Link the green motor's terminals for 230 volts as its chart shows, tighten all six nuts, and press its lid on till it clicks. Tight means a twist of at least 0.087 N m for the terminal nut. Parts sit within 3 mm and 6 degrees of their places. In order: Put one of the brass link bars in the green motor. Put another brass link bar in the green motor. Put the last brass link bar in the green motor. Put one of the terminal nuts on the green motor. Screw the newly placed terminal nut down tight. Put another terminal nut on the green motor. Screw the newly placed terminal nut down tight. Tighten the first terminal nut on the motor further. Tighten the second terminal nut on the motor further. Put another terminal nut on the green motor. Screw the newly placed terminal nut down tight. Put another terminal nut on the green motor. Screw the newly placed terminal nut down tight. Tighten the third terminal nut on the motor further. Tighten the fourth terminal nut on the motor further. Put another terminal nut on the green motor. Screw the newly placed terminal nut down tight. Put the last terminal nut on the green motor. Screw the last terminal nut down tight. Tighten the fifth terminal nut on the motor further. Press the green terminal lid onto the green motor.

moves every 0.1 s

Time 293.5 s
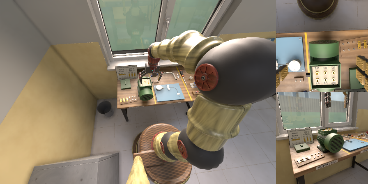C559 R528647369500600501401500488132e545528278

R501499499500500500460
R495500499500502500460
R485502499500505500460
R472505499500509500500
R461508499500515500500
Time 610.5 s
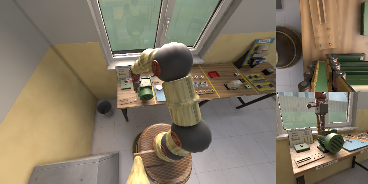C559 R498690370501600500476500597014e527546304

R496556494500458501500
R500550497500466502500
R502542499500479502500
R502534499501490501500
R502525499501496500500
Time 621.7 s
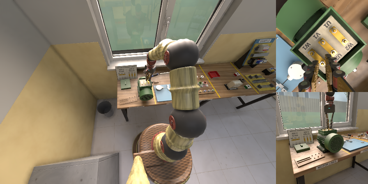C559 R530682403500600500419500559014e541551318

R502498500500439500500
R501498500500439501500
R501499500500439501500
R501499499500439501500
R501498499500440500500
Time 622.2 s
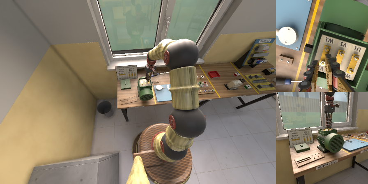C559 R530682403500600500410500456014e541551319

R501498499501440500500
R500498499501439501500
R500499499500439501500
R500499499500439500500
R501501499500439500500
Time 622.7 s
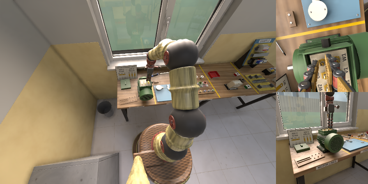C559 R530682403500600500508500400014e541551319

R501501498500439501500
R501501498500439501500
R501500498501439501500
R500499499501443500486
R501499499500464500500
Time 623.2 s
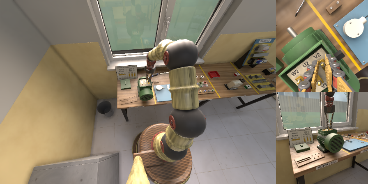C559 R530683403500600500592500460014e541551319

R501499499500486500500
hold
R501498499
hold
hold
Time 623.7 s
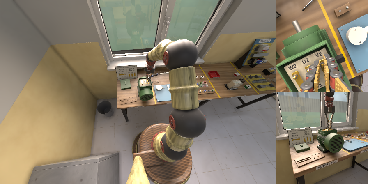C559 R530683403500600500596500472007e541552319

hold
hold
hold
hold
R501498499500524500500
R502498500500548500500
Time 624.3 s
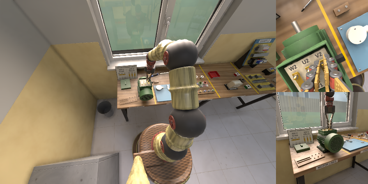C559 R530683403500600500592500461006e541552319

R502498500500560500500
R502498500500560499500
R502498500500561499500
R502498499500561499500
R502498499500561500500
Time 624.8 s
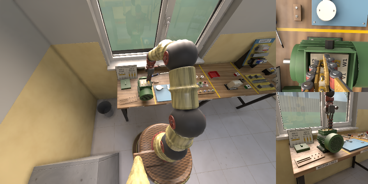C559 R530683403500600500508500400006e541552319

R502498499500561500500
R502498499500561500500
R502498499500561500500
R501498499499561500500
R501498499499561499500
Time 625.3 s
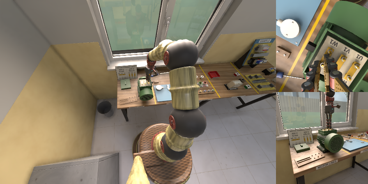C559 R530683403500600500415500447006e541552319

R501498499500560499500
R501498499500560500500
R501498499500561500500
R501498499500561500500
R501498499501561499500
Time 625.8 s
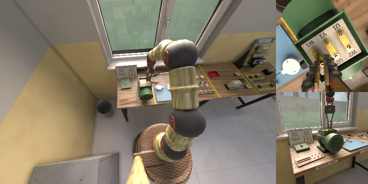C559 R530683403500600500413500550006e541552319

R501498499500561499500
R501498499500561500500
R501498499501561500500
R501498499501561499500
R501498500500561499500
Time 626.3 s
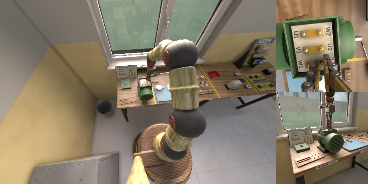C559 R530683402500600500505500600006e541552319

R501497500500561500500
R501497500500557499510
R501496500500536499508
R501496499501514499500
hold
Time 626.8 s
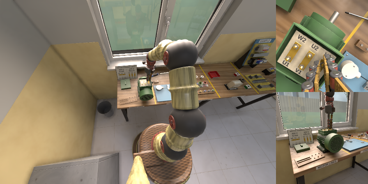C559 R530683402500600500572500569008e541552319

R501497499
hold
R501499499500496501500
R501497499500476501500
R502496498500454500500
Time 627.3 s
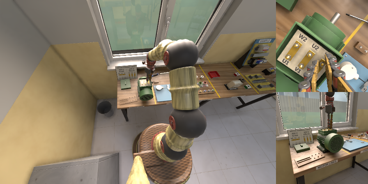C559 R530683402500600500563500578014e541551318

R502496499500442500500
R502497499500439500500
R502498499500439501500
R502498499500439501500
R502498499500439501500
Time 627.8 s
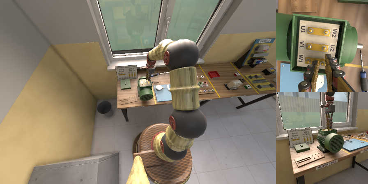C559 R530682402500600500472500596014e541551318

R501498500500439500500
R501499500500439500500
R501499500500439500500
R501498499500439501500
R501498499500439501500
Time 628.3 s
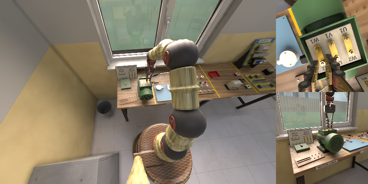C559 R530682403500600500400500509014e541551318

R501498499500439501500
R501499500500439500500
R501499500500440500500
R501498499500440501500
R500498499500439501500
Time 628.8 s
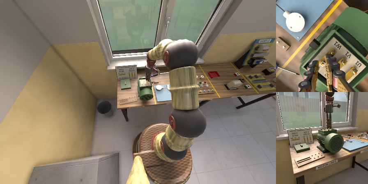C559 R530682403500600499446500416014e541551319

R500498499501439501500
R500500499501439501500
R501500499500439500500
R501501499500439500500
R500501499500439501500
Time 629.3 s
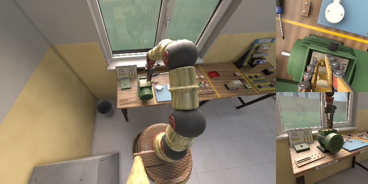C559 R530682403500600500540499408014e541552319

R501500498500439501500
R501499498501443501486
R501499498501464500500
R501499498500486500500
hold
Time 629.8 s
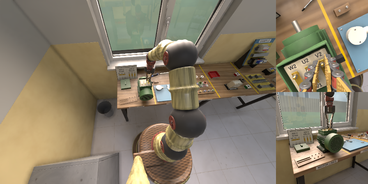C559 R530683403500600500596500472009e541552319

hold
hold
hold
hold
hold
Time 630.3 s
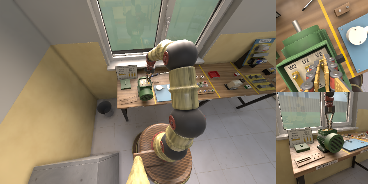C559 R530683403500600500596500472006e541552319

hold
R501498499500524500500
R502498500500548500500
R502498500500560500500
R502498500500560499500
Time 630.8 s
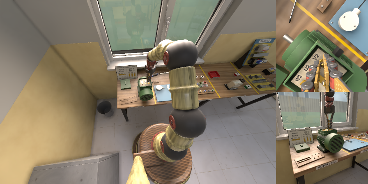C559 R530683403500600500575500434006e541552319

R502498500500561499500
R502498500500561499500
R502498499500561499500
R502498499500561499500
R502498499500561500500
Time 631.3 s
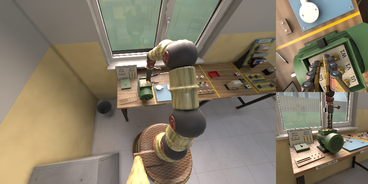C559 R530683403500600500465500406006e541552319

R502498499500561500500
R501498499500561499500
R501498499500561499500
R501498499500561500500
R501498499500561500500
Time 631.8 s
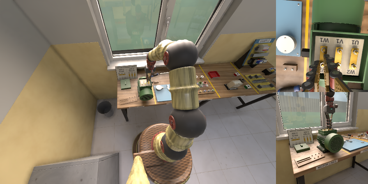C559 R530683403500600500403500477006e541552319

R501498499500560500500
R501498499500560500500
R501498499500561500500
R501498499500561500500
R501498499500561499500
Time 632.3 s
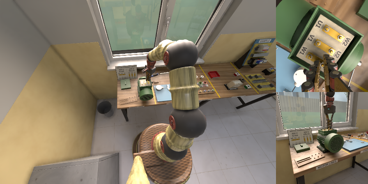C559 R530683402500600500443500582006e541552319

R501498499500561499500
R501498500500561499500
R501498500501561499500
R501498500501561499500
R501497500500557499510
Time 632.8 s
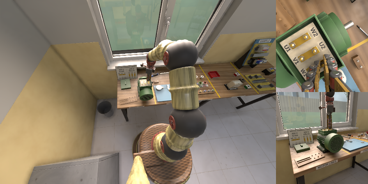C559 R530683403500600500546500589006e541552319

R501497500500537500508
hold
hold
hold
hold
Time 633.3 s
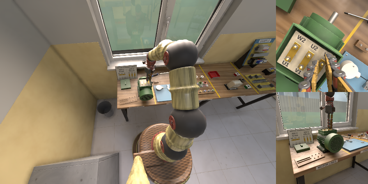C559 R530683403500600500572500569014e541552319

R501498498500496500500
R502497498500476500500
R502496499500454500500
R502496499500442500500
R501497499500439501500
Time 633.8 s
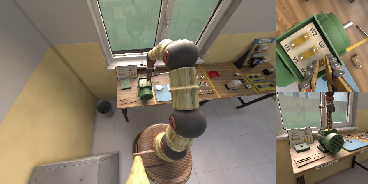C559 R530682403501600500526500596014e541551318

R501498499500439501500
R502498499500439501500
R502498499500439501500
R502498499500439501500
R501499500500439501500
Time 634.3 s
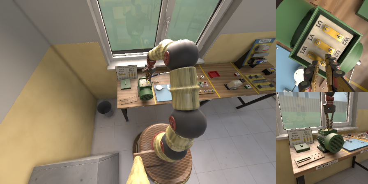C559 R530682403500600500434500575014e541551318

R501499500501439500500
R501498500501439500500
R501498499500439501500
R501498499500440501500
R501499500500440500500
